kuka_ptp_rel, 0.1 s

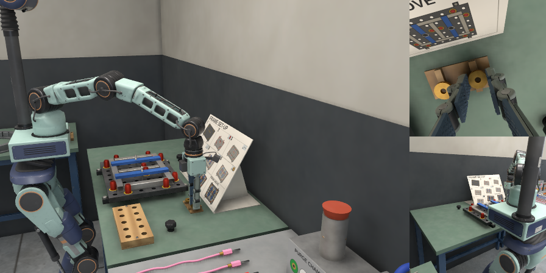R joints 48 72 10 46 -11 63 -41, 517 -472 836, 0 0 -100, 2 -100 0, 27. Torso joints 390. Base. Camera 144 -1626 1454, 32 90 -29, 94 -34 -1

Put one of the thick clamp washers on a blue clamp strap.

PTP_REL {A1 0.03, A2 -1.51, A3 0.04, A4 1.45, A5 0.07, A6 0.11, A7 0.19}
GRIP(0.0)
